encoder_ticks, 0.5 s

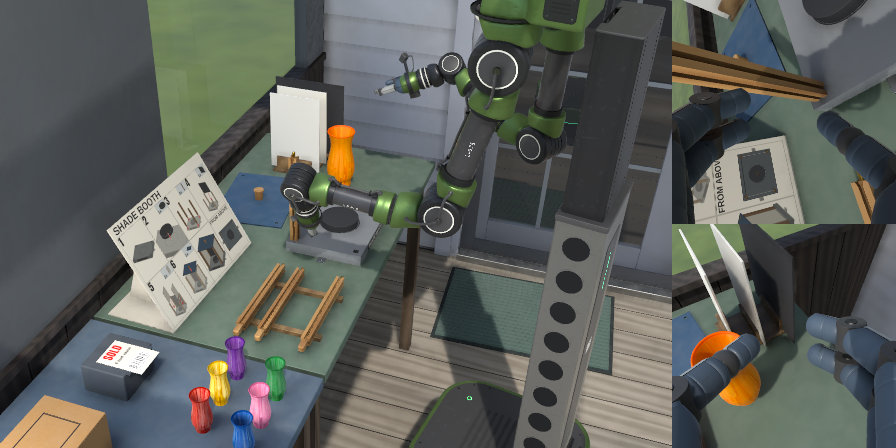R joints 21 -6 119 47 -64 60, 600 -334 1148, 84 -29 -47, -31 -95 4, 32, tips 0 -25 146, 12 23 146, -12 23 147. L joints 12 7 90 22 -100 -46, 576 181 989, 52 -64 -56, -60 19 -78, 45, tips 0 32 146, 12 -31 147, -12 -31 147. Torso joints 790. Base. Camera -376 1708 2123, 41 -73 -54, -87 -49 1
2282,1983,3401,2588,1325,2727,32,0,-25,146,12,23,146,-12,23,147,2186,2133,3068,2295,906,1523,45,0,32,146,12,-31,147,-12,-31,147,790,0,0,2048

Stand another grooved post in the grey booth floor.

2282,1983,3401,2588,1325,2727,32,0,-25,145,12,24,146,-12,24,147,2171,2183,3014,2133,885,1262,46,0,32,146,12,-31,147,-12,-31,147,790,0,0,2048
